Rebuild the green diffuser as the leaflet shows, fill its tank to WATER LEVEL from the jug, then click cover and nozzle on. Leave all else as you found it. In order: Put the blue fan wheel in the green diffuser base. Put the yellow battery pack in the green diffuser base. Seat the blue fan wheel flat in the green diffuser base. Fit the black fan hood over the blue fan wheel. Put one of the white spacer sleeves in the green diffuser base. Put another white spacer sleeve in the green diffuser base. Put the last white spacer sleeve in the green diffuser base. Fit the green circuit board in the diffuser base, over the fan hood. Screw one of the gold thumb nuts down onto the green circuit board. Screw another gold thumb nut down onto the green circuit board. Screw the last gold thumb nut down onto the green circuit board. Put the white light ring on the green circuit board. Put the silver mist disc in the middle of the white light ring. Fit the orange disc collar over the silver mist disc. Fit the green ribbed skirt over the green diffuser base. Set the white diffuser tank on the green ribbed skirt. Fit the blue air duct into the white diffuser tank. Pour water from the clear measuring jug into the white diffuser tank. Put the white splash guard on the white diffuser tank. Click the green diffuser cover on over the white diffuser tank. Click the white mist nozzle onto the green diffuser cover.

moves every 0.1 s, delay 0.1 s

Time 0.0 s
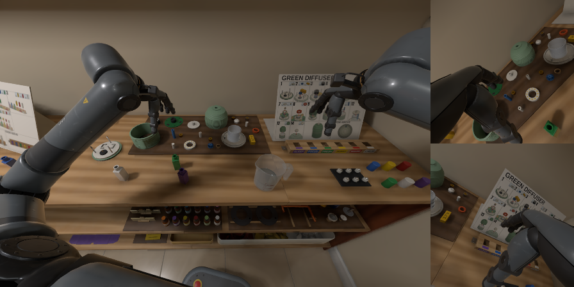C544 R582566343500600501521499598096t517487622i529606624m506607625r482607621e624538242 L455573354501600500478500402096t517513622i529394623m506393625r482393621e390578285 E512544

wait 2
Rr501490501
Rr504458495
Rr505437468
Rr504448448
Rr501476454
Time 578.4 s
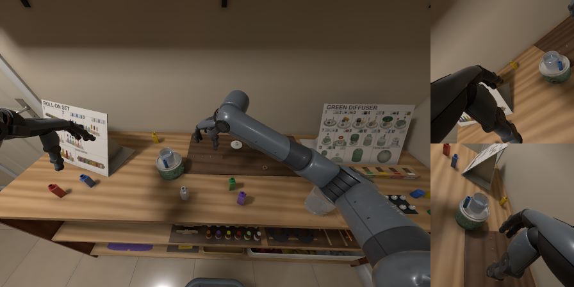C543 R496602360500600500423500564069t517504624i527589625m506589625r487540567e584583294 L396578326500600500497500400096t517513622i529394623m506393625r482393621e381591236 E502543

R552500498500511500500
R552501499500511499500
R551501499499511499500
R549500499499510499500
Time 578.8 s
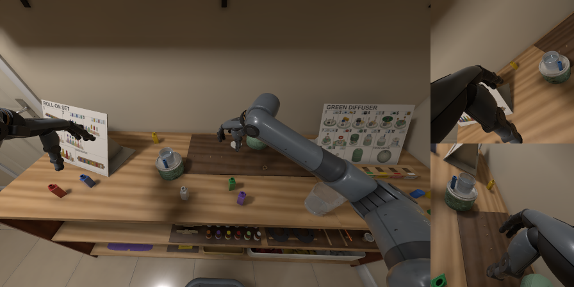C543 R519602359500600500435500576069t517504624i527589625m506589625r487540567e599584283 L396578326500600500497500400096t517513622i529394623m506393625r482393621e381591236 E502543

R540500499500508500500
R529500499500506500500
R516500499499504499500
R505500500
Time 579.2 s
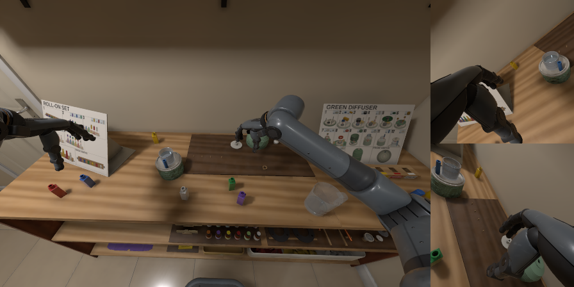C543 R533602358500600500443500582069t517504624i527589625m506589625r487540567e606583277 L396578326500600500497500400096t517513622i529394623m506393625r482393621e380591237 E502543

hold
hold
hold
hold
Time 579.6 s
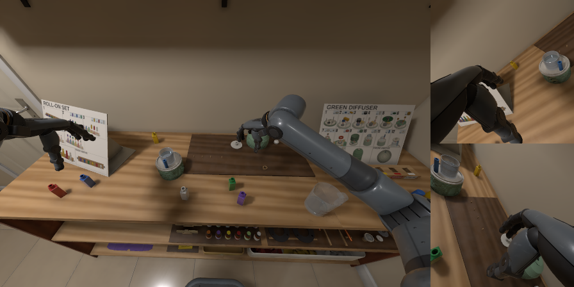C543 R533602358500600499443501582069t517504624i527589625m506589625r487540567e606583277 L396578326500600500497500400096t517513622i529394623m506393625r482393621e381591236 E502543

B500500503
B500500513
B500500528
L498500499 B500500543
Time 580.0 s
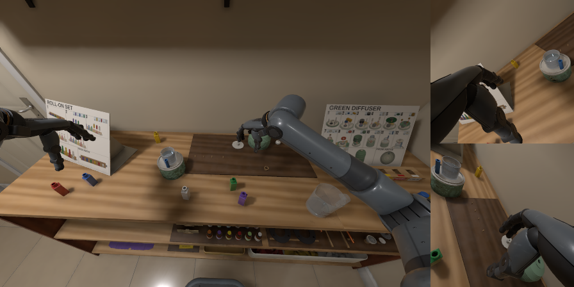C543 R533602358500600499443501582069t517504624i527589625m506589625r487540567e605583276 L396578326500600500497500400096t517513622i529394623m506393625r482393621e380591236 E502543

R497499500 B500500555
B500500563
L499500499 B500500568
B500500572
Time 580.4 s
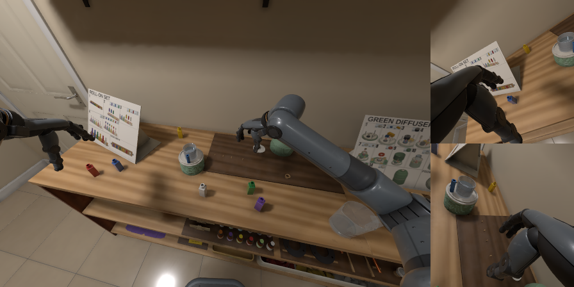C543 R533602359500600499443501582069t517504624i527589625m506589625r487540567e607583274 L396578325500600500497500400096t517513622i529394623m506393625r482393621e381591239 E502543

B500500571
L500500499 B500500567
B500500559
B500500548
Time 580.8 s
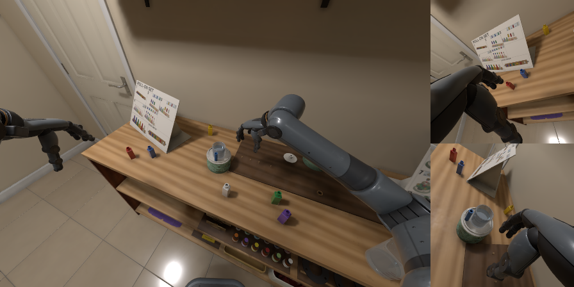C543 R533602359500600499443501582069t517504624i527589625m506589625r487540567e607583275 L395578325500600500497500400096t517513622i529394623m506393625r482393621e382591239 E502543

B500500536
R502500500 L502499501 B500500522
B501500508
R502500500 L502500501
